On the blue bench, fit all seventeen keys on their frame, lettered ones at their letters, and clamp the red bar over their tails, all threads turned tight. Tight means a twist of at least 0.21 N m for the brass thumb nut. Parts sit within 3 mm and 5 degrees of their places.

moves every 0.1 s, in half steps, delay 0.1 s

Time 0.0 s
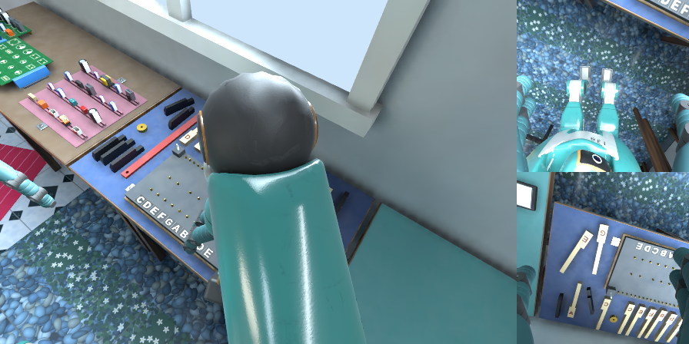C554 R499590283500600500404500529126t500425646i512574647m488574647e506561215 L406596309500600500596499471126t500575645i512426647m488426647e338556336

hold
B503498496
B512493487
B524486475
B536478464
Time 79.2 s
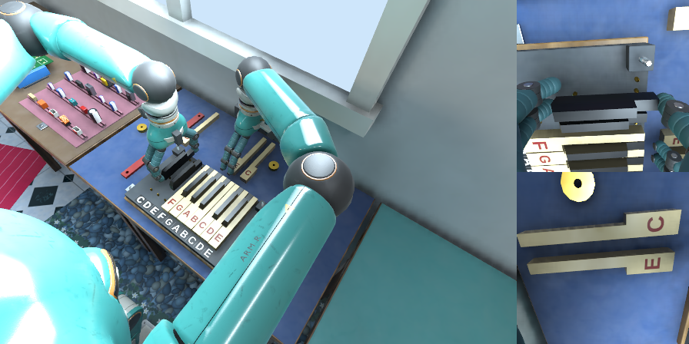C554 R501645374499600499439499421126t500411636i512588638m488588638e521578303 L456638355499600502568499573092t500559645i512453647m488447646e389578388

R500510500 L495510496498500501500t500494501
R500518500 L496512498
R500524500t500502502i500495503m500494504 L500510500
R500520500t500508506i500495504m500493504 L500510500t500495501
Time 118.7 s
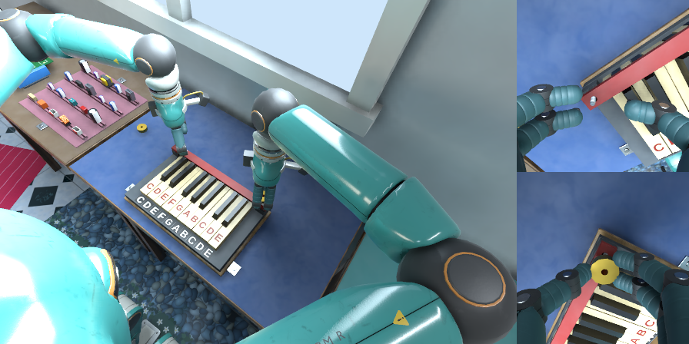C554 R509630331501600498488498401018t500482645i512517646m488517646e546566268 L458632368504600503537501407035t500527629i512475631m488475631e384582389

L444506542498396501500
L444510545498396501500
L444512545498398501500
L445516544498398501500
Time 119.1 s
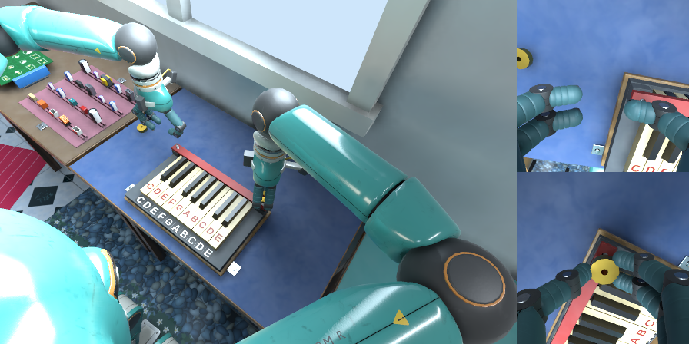C554 R509631331501600498488498401018t500482645i512517646m488517646e546566268 L445633377501600503592500461035t500527629i512475631m488475631e370580388

L445518544500398500500e440492490
L444524545499398498500e441492487
L444530542499402498500e447492485
L451536538499412498500e455502487
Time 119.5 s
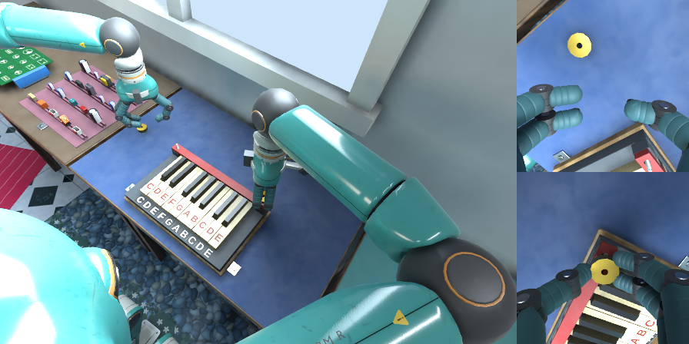C554 R509631331501600498488498401018t500482645i512517646m488517646e546566268 L433638387500600501593500536035t500527629i512475631m488475631e357579386

L462540530502430499500e466502489
L475538517500456500500e481506493
L489524509500480500500
L497520502500492500500
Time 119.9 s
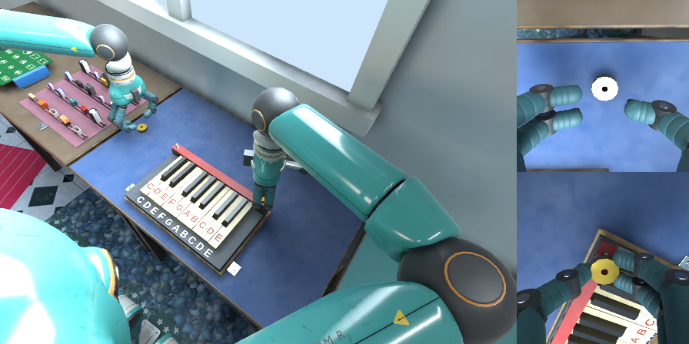C554 R509630331501600498488498401018t500482645i512517646m488517646e546565268 L424645394500600500562500578035t500527629i512475631m488475631e350579383

hold
hold
hold
R502504499 L500504500
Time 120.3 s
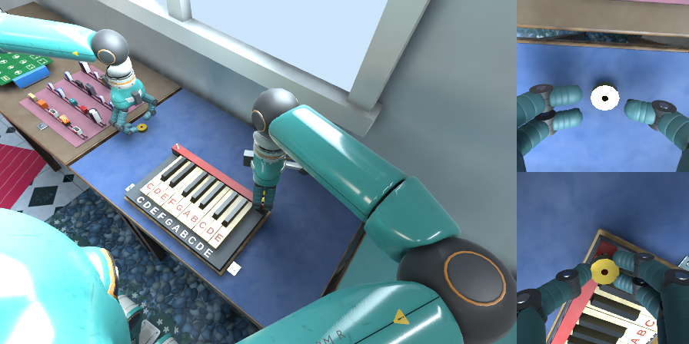C554 R509631331501600498488498401018t500482645i512517646m488517646e546566268 L424648394500600500559500581035t500527629i512475631m488475631e349580383

R503510498 L503510501
R502510499502500499500 L503518501
R500508500 L500522500
R499508498 L500518500
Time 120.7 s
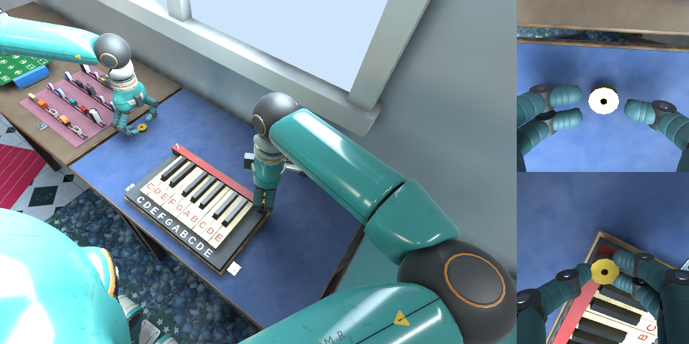C554 R509632331501600499488499401018t500482645i512517646m488517646e546566268 L424651394500600500559500581035t500527629i512475631m488475631e350581383

R499510498 L500512500t500493500i500504500m500504500
R501514497 L500508500i500505500m500505500
R501516497t500513495i500486494m500492497 Lt500494500i500505500m500505500
R500516500t500515494 Lt500502500i500505500m500505500
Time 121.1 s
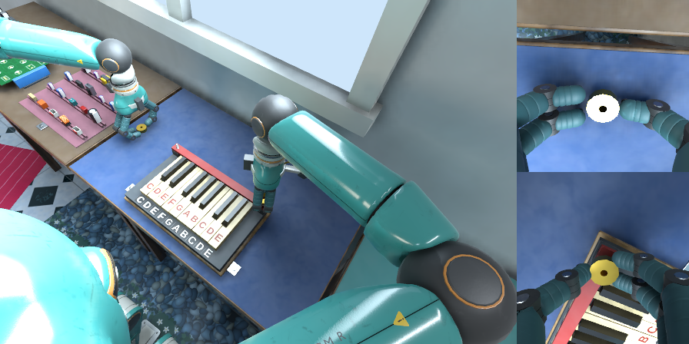C554 R509633331501600499488500401017t500481645i512516646m488516645e546567268 L424653394500600500559500581026t500522629i512478631m488478631e350582384

Rt500517493i500485494m500491497 Lt500503500i500501500m500501500
Rt500519492i500484494m500490497 Lt500498499i500503499m500503499
R501514497t500521491i500483493m500488496 Lt500491496i500507497m500507497
Ri500482493 L501500502t500486493i500511495m500511495
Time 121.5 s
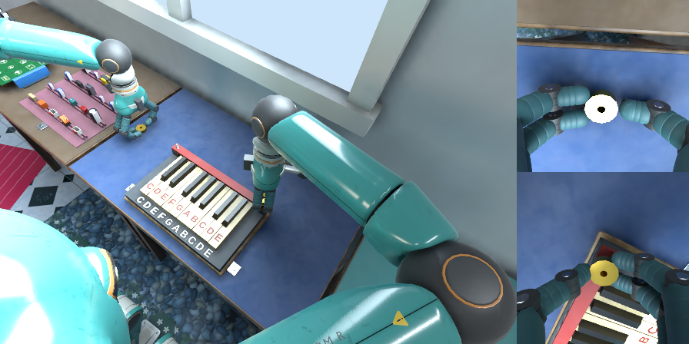C554 R509633331501600499488499401017t500482644i512516645m488515645e546567268 L424653394500600500559500581023t500521629i512482630m488482630e350582384

Lt500487493i500511495m500511495
Rt500521491 Lt500488494i500511495
Lt500490496
Lt500493498i500509496m500508496
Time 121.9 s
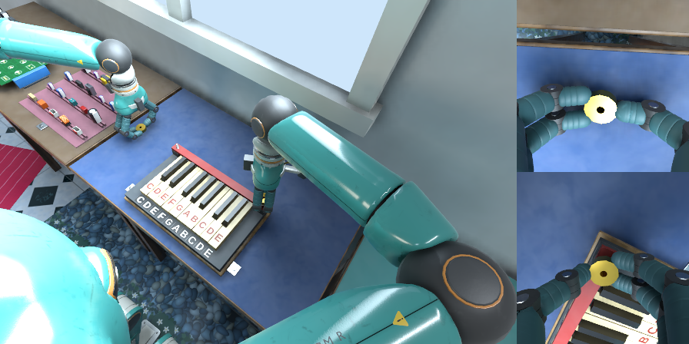C554 R509633331501600499488499401017t500482645i512516645m488515645e547567268 L424653394500600500559500581018t500518627i512482630m488483630e350582384

Lt500495499i500507497m500506497
Lt500496499
R499508498 Li500506498m500505498
R500502500
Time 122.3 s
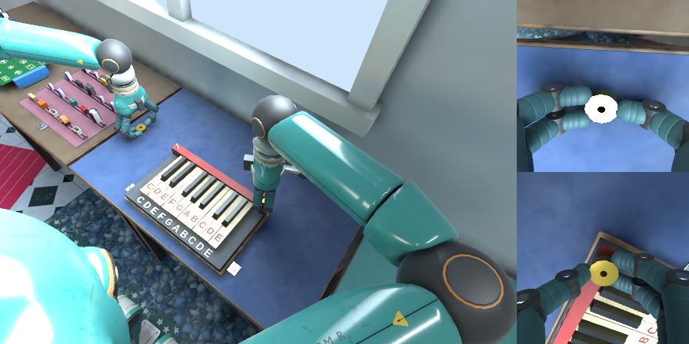C554 R509633331501600499488499401017t500482645i512516645m488515645e547567268 L424653394500600500559500581019t500519629i512483630m488483630e350582384

R500496500 Lt500496499i500505498m500504498
R500490500
hold
Rt500519492i500483494
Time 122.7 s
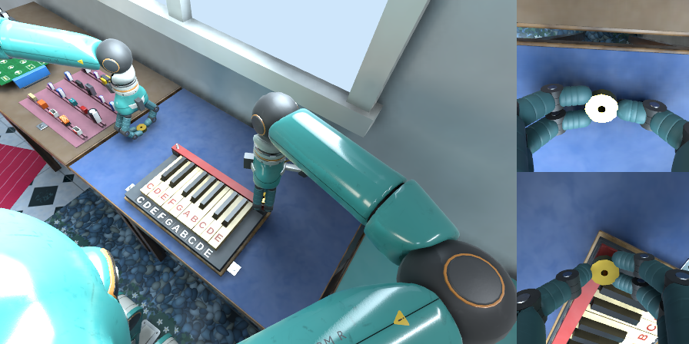C554 R509632331501600499488499401017t500482644i512517645m488516645e546567268 L424653394500600500559500581019t500520629i512483630m488483630e350582384

Lt500496498i500504498
hold
R500500500502500499500t500517493i500483494m500489497 Lm500503498
R501500497504500499500i500484494
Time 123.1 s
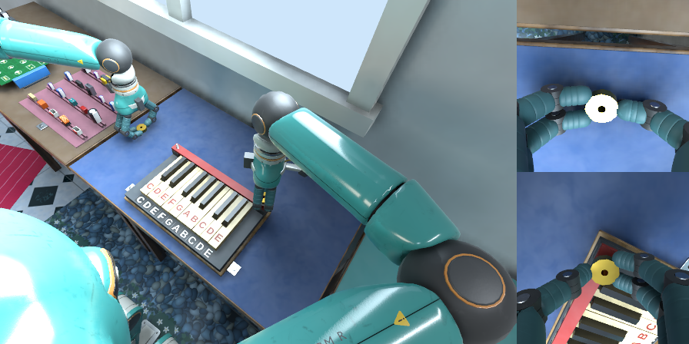C554 R509632331501600499488499401017t500482644i512517646m488516646e546566268 L424653394500600500559500581019t500520629i512483630m488483630e350582384

R502502496506500501500
R502506496504500502500t500516494i500485494m500490496 Lm500504498
R502508499t500515494
R500508500t500514495i500486495m500491497
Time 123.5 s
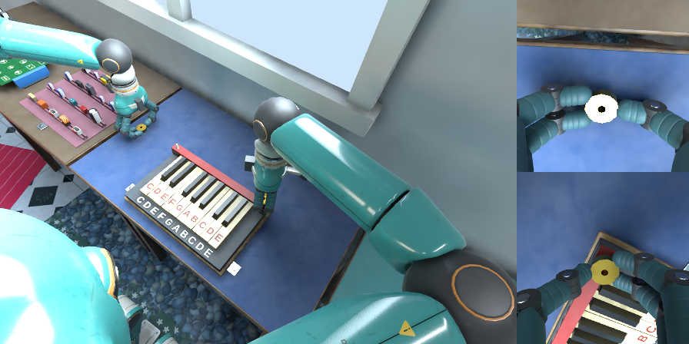C554 R509632330501600502488502401017t500482645i512517646m488516646e547567265 L424653394500600500559500581020t500520629i512483630m488483630e350582384

R500508500m500492497
R500512500t500514495i500487495
R500510500
R500506500t500513495
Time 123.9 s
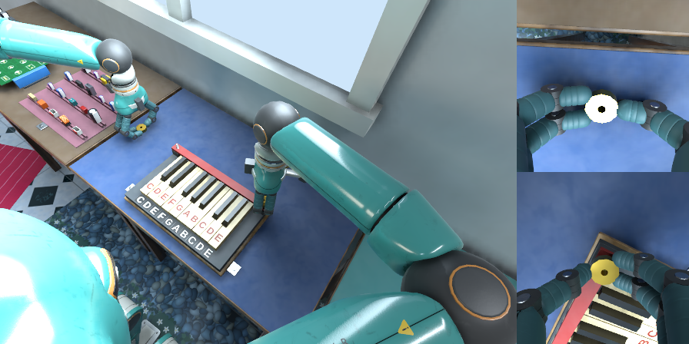C554 R509634330500600502488502401017t500482645i512517646m488516646e547568266 L424653394500600500559500581020t500520629i512483630m488483630e350582384

Rm500493498
Ri500488496
hold
Rt500512495
L502490499
L505478497500494500500
L519466485498474501500
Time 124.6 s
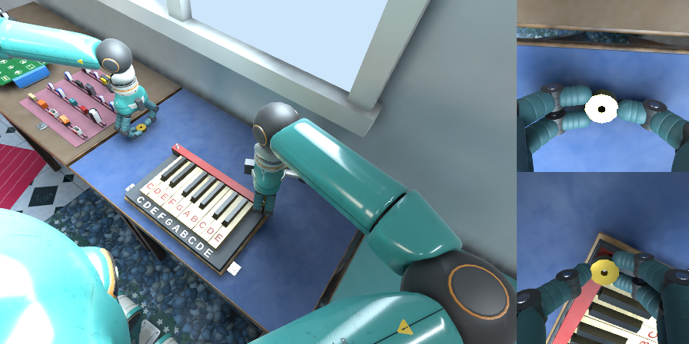C554 R509635330501600502488502401017t500482645i512517646m488516646e548568266 L424652394500600500559500581020t500520629i512483630m488483630e350582384

L534458472498454501500
L553452457498432501500
L567452445497412502500i500505497
L574456438496402501500t500495498i500506497m500505498e571494515
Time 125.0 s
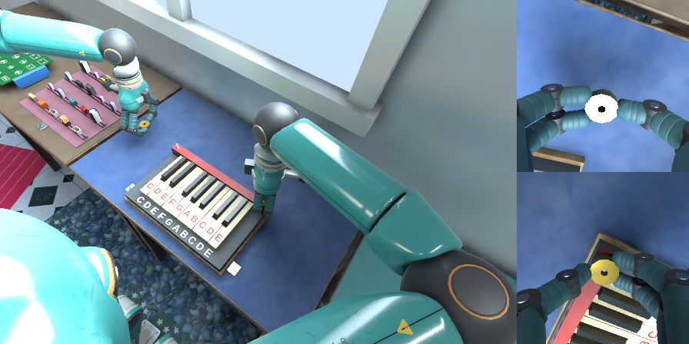C554 R509635330501600502488502401017t500482645i512517646m488516646e548568266 L431643388500600499530501596020t500520629i512483630m488483630e356581385

L576462437497398499500t500494497m500506497e568490512
L570470439497400499500i500507497e566496509
L566478444496406498500t500493497m500506497e565498504
Rt500513495m500492497 L550494459496430498500e547502502
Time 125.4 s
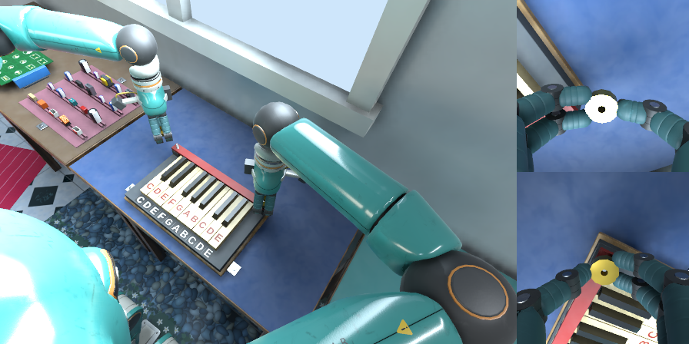C554 R509635330501600502488502401017t500482645i512517646m488516646e548568266 L447635374502600496457504590019t500519629i512483630m488483630e372580388

L532504476498458497500e529504500
L514508488499480498500t500494498m500505498e510506501
Lt500496499i500506498e504500499
hold
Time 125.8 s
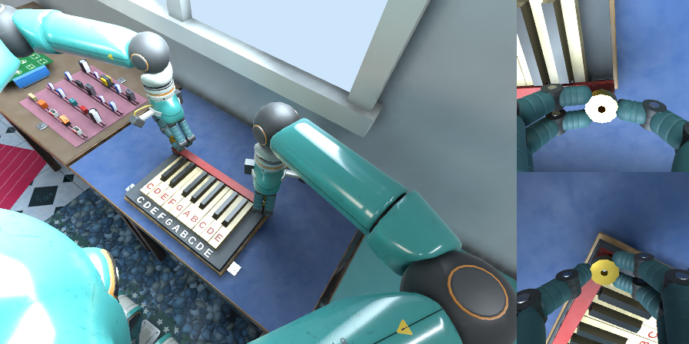C554 R509635330501600502488502401017t500482645i512517646m488516646e548568266 L455635368504600496428506569019t500519629i512483630m488483630e379580389

Rt500514494i500487495
Li500505497m500504498
L501502502501500502500i500505498
Rm500491497 L503506501502500503500
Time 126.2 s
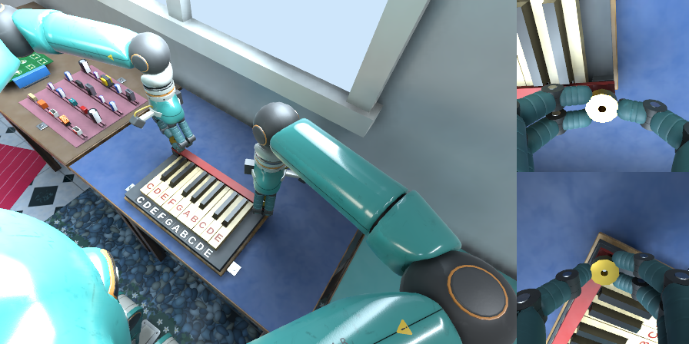C554 R509635330501600502488502401017t500482645i512517646m488516646e548569266 L455635368504600495428506569019t500520629i512483631m488484630e379580389

Rt500515494 L503508501
L501508502t500496499m500503499
L500510500
L500510500i500504498
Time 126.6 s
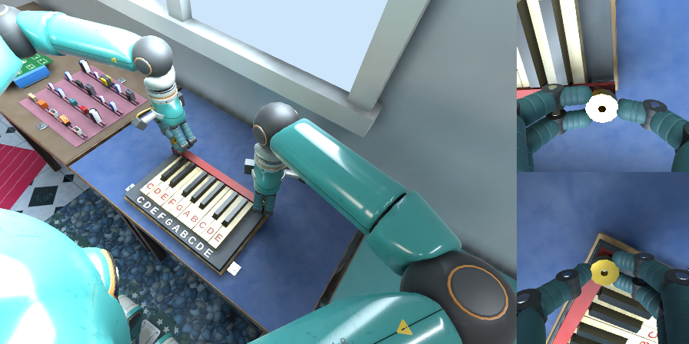C554 R509635330501600502488502401017t500482645i512517646m488516646e548569266 L455636368503600496428505569019t500520629i512483631m488483630e380581389

L500510500
L500510500
hold
hold
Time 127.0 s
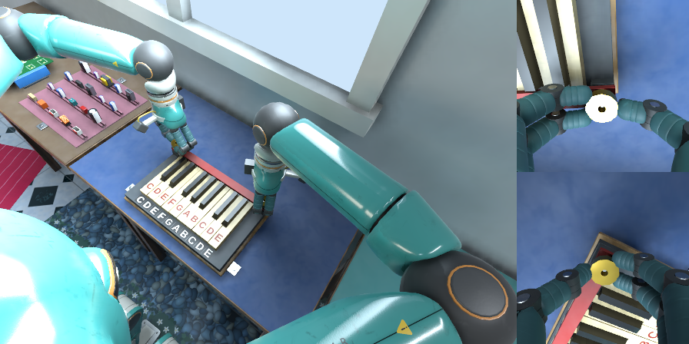C554 R509635330501600502488502401017t500482645i512517646m488516646e548568266 L455638368503600496428505569019t500520630i512483631m488483631e380582389

R503502501500522500500 L500504500499522503500t500495498i500505497m500504498
R503502501500546500500e499494503 L500504500499548503500i500506497m500505498
R502502499500574500500 L500502500498578501500t500494498
R502502499500598500500e497490502 L500502500498604501500
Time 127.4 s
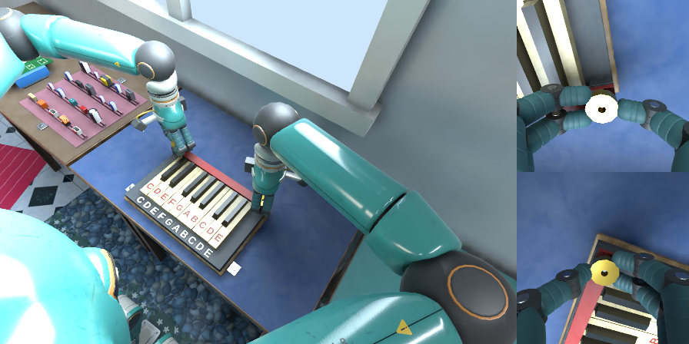C554 R509635330501600502472502404017t500482645i512517646m488516646e547568266 L455638368501600496440504580019t500520629i512483630m488484630e381582389

R502502499499608498500 L501502502500614500500t500494498
R500502500499610498500 L499502503500616500500
R500502500499610498500e496490505 L499502503500616500500
R500502500500608500500 L501502502498616501500
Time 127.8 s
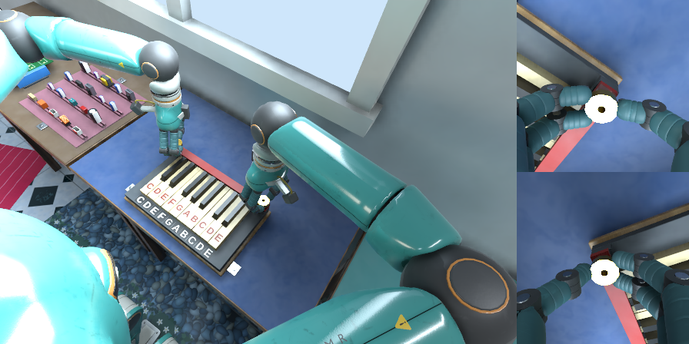C554 R510635330502600501413502450017t500482645i512517646m488516646e547567267 L455638368498600496518504598019t500519629i512483630m488484630e383583389

R500502500500608500500 L501502502498616501500
R500502500499610498500e496490505 L501502502500616500500e509498499
R500502500499610498500 L501502502500616500500
R500502500499608498500 L502502503500616500500
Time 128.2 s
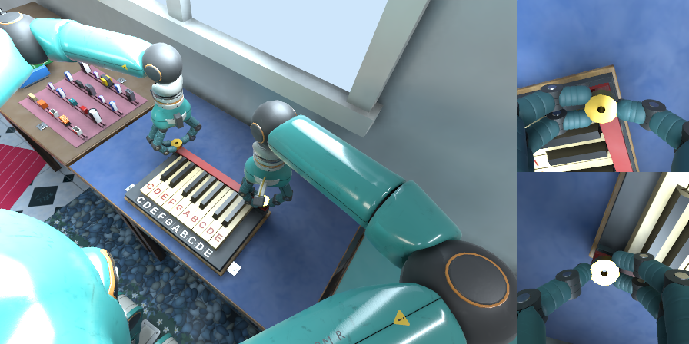C554 R509635330502600499405503530017t500482645i512517646m488516646e546564267 L455639368496600499587504549019t500519629i512483630m488484630e385584388

R500502500499610498500e497490502 L502502503498616501500
R498502501499610498500 L501502502498616501500
R499502503500608500500 L501502502500616500500
R499502503500608500500e497490499 L502502503500616500500e496496501
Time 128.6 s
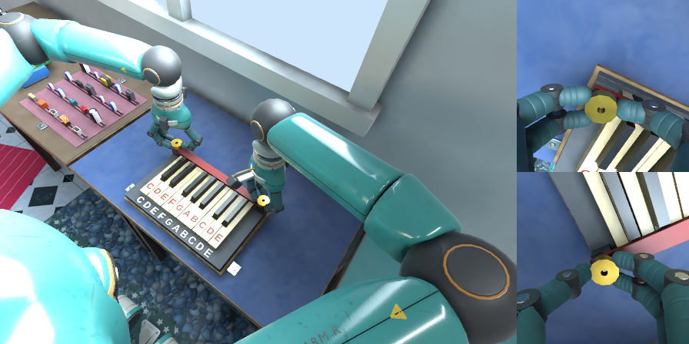C554 R509635330502600497457503590017t500482645i512517646m488516646e545563268 L455639368497600502593504464019t500519629i512483630m488484630e385584388

R501502502499610498500 L502502503498616501500
R501502502499610498500 L501502502498616501500
R501502502500610500500e499492496 L501502502500616500500
R501502502500608500500 L503502501500616500500
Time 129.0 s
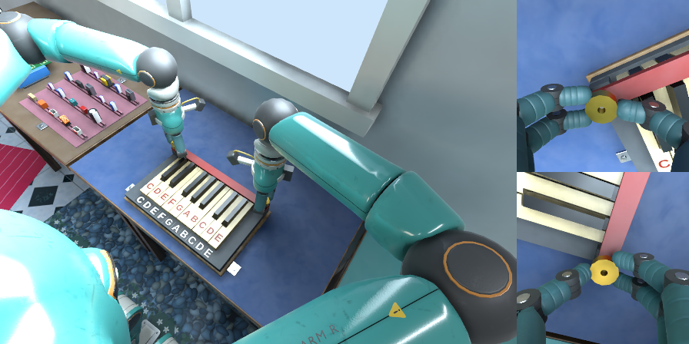C554 R509635330500600497537503593017t500482645i512516646m488516646e545561268 L455639368500600504532504405018t500519629i512483630m488484630e384584389

R501502502499608498500e496484498 L503502501498616501500
R501502502499610498500 L503502501498616501500
R501502502500610500500 L501502502497616499500
R501502502500610500500 L501502502497618499500e488498501
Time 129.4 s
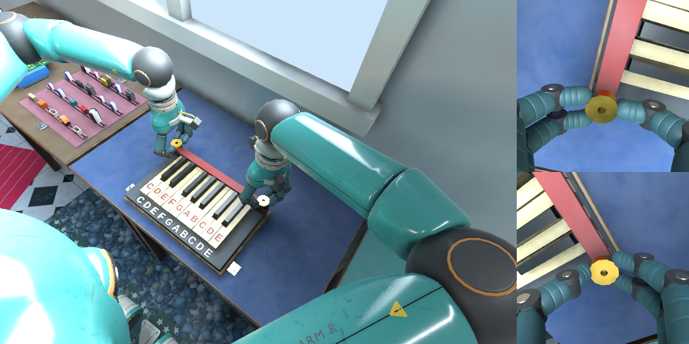C554 R509635330498600498593502536017t500482645i512516646m488516646e544558267 L455639368503600503448504414018t500519629i512483630m488484630e382584389

R501502502499610498500 L503502501500618500500
R503502501499606498500e494484499 L503502501500612500500
R503502501500584500500 L503502501498590501500
R503502501500558500500 L502502499498562501500
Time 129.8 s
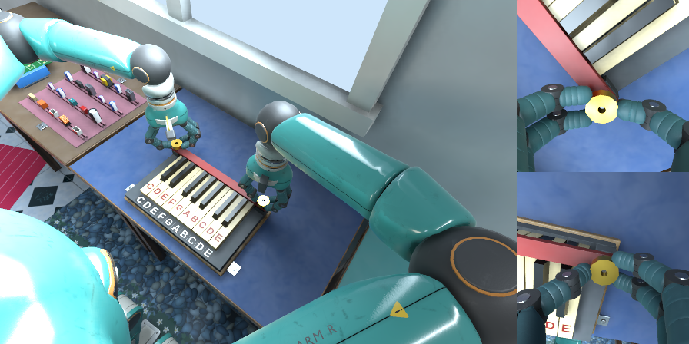C554 R509635330498600500590502457017t500482645i512516646m488516646e544556267 L455639368504600500401504484018t500519629i512483630m488484630e380584389

R503502501500530500500 L502502499500532500500
hold
L502502499500502500500t500496498m500503498
R503502501500500500500
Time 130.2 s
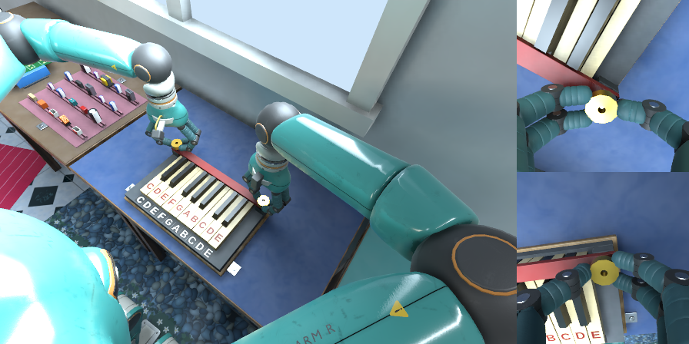C554 R509635330498600501575502434017t500482645i512516646m488516646e543555266 L455639368504600498401504513018t500519629i512483630m488484630e380584389

hold
Rt500512495i500491497m500494498 Lt500496499i500504498m500503499
R503502501500502500500t500504498i500497499m500498499 L502502499500502500500t500499500i500501500m500501500
Rt500499500i500501500m500501500 Lt500501500i500499500m500499500
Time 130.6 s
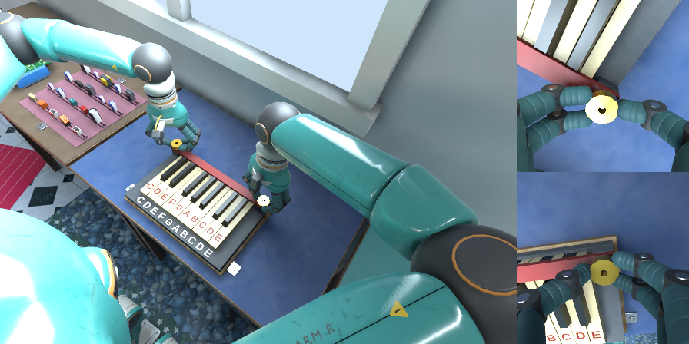C554 R509635330498600501575502434018t500481645i512516646m488516646e543555266 L455639368504600498401504514019t500520629i512483630m488484630e380584389

R501502502500482500500t500498500i500502500m500502500 L502502499500484500500t500502500i500498500m500498500
R501502502500456500500t500497500i500503500m500504500 L500502500500458500500t500503500i500496500m500496500
R500502500501426502500t500496500i500504500m500504500e501506502 L500502500500426500500t500504501i500495500m500495500
R500500500501402502500m500504500 L503500501502402499500t500505501i500495500m500493500
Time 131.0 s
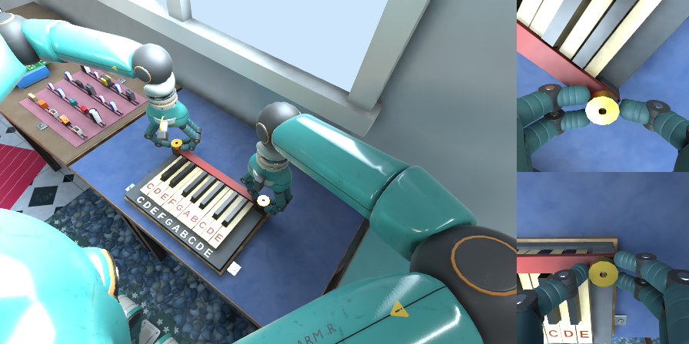C554 R509635331498600501587502451024t500478645i512519646m488519646e544556266 L455639368504600499400504493025t500523629i512480630m488481630e380585389

R500498500500392500500i500503500m500503500 L503500501502390499500t500503500i500496500e503492501
R500500500500390500500i500502500m500503500 L502500499502388499500
R499500498501390502500i500502501m500502501e502510503 L500500500502390499500
R499500498501388502500t500499501i500502501m500502501 L500500500500390500500t500499500
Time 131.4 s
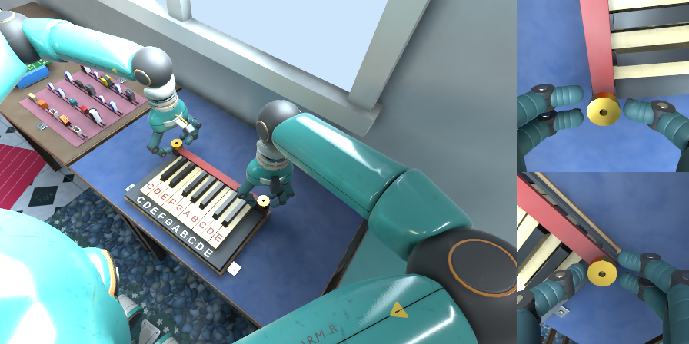C554 R509635330498600499596502529030t500476645i512522646m488523646e544558267 L456639368504600503437504422033t500526629i512476630m488476630e381584389

R500500500501390502500 L501500502500390500500
R500502500500390500500t500499500e501508504 L501502502500388500500
R500498500500390500500 L501500502502388499500
R499498498500388500500 L500498500502388499500
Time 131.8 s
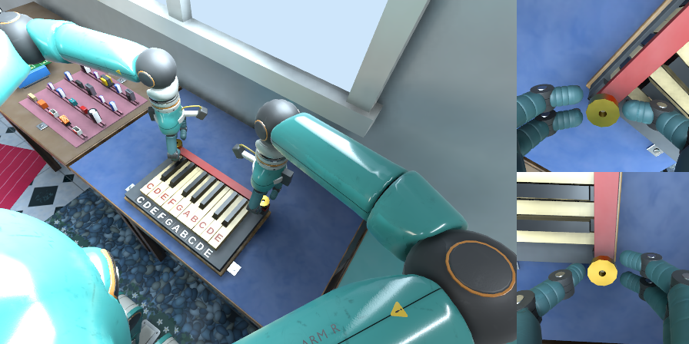C554 R509635330500600498543502590032t500475646i512524647m488524647e545560268 L456639368500600504516504401033t500525629i512476630m488475630e383584389

R500500500501388502500e501508502 L501498502502388499500e509494499
R502500499498390501500 L501500502502388499500
R502500499500390500500 L498500501500390500500
R500500500501390502500e502506499 L498502501500388500500
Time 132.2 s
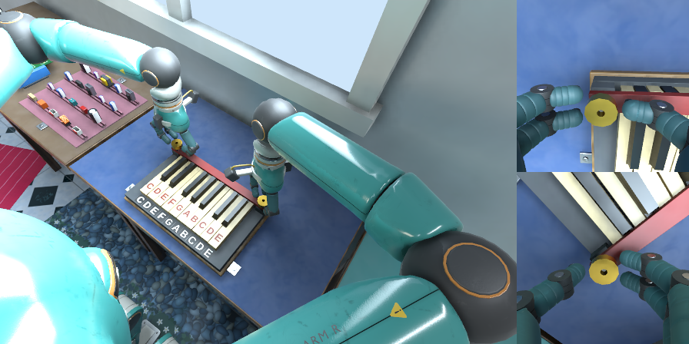C554 R509635330502600497461503592032t500474645i512524647m488524647e545562268 L456639368497600504584504446033t500525629i512476630m488475630e385583388

R500500500501390502500 L498502501502388499500
R501498502500390500500 L498500501502390499500
R501500502500390500500e503508498 L498500501500390500500e497494499
R500500500500390500500 L500500500500388500500
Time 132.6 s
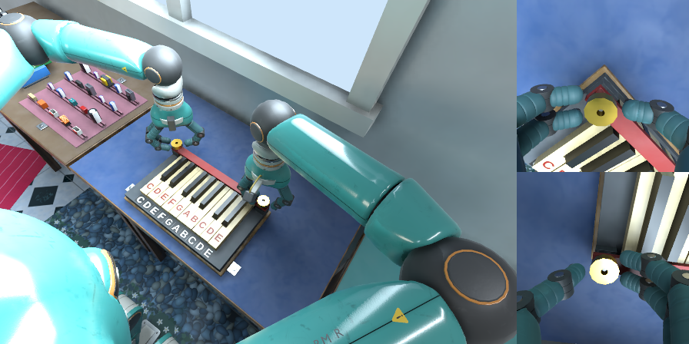C554 R510635330503600499406503533032t500474645i512524647m488524647e546564267 L455639369496600500596504527033t500525629i512476630m488475630e385584389

R500500500500390500500 L500500500502388499500
R500502500500390500500e504506492 L499502498502390499500
R500500500499390503500 L497500499500390500500
R501498502499390503500 L497500499500390500500
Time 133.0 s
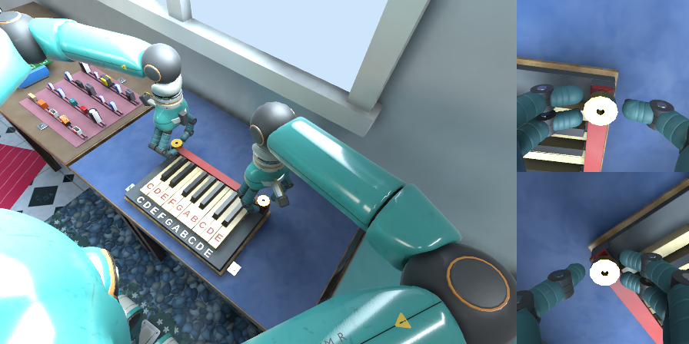C554 R510635330503600501412503453032t500474645i512524647m488524647e547566267 L455639368497600497544504590033t500525629i512476630m488475630e384584388

R501500502500390500500e503506498 L500500500500388500500
R498500501500388500500 L502500499500388500500
R498500501501390502500 L499500498502390499500
R500500500501394502500t500504500i500496500m500496500e502506496 L499502498502392499500t500496500i500504500m500504500e491492501
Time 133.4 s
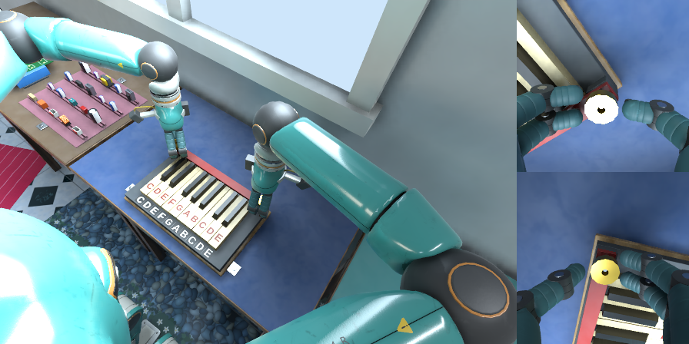C554 R509635331501600502476502403032t500474645i512524647m488524647e547568266 L455639368500600496463504593033t500525629i512476630m488475630e382583389

R500500500500414500500i500495500m500495500 L500500500500414500500t500495500i500505500
R500500500500440500500t500504500i500495500m500495500 L500498500500440500500m500504500
R500498500500470500500t500504500i500495500m500495500 L500498500500468500500t500497500i500505500m500504500
R500500500500490500500t500504500m500499500 Lt500503500i500504500m500504500
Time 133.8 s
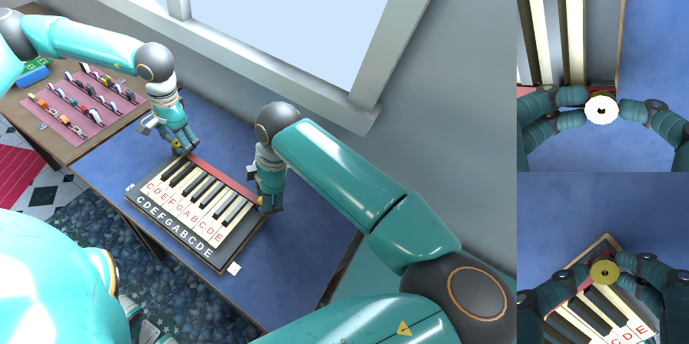C554 R509635331499600502532502405024t500478645i512519647m488520647e548569266 L455639368503600497419504558024t500521630i512480630m488479630e380582389

Rt500502499i500498499m500497499 Lt500502499i500499500m500499500
Rt500508497i500494497m500493497 Lt500498498i500501499m500501499
Rt500512495i500490496m500488496 Lt500492496i500505497m500505497
R500500500500504500500t500512495 L500500500500504500500t500486493i500511495m500511495
